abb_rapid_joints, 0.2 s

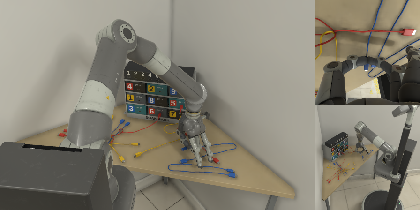R joints -2 61 -41 99 39 54 58, 539 -257 37, -4 3 -100, -75 -66 1, 0, tips 0 -13 158, 30 108 169, 0 8 160, -30 110 168. Torso joints 812. Base. Camera -419 -239 955, 80 10 -59, 12 -99 -1
MoveAbsJ [-2.3,60.5,-41.1,98.8,39.5,54.0,57.7], vmax, fine, tool0;
g_MoveTo 0.0;
Set_thumb [0.0,-12.8,157.7];
Set_index [30.3,108.1,169.0];
Set_middle [0.0,7.5,159.7];
Set_ring [-30.3,110.1,168.3];
Set_torso [812.5];
Set_base [0.0,0.0,0.0];

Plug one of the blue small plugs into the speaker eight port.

MoveAbsJ [-2.7,60.1,-41.0,99.7,39.8,53.6,57.7], vmax, fine, tool0;
Set_thumb [0.0,-11.2,157.3];
Set_index [30.3,109.7,168.6];
Set_middle [0.0,5.8,159.0];
Set_ring [-30.3,109.4,168.1];
Set_base [0.3,0.0,0.0];
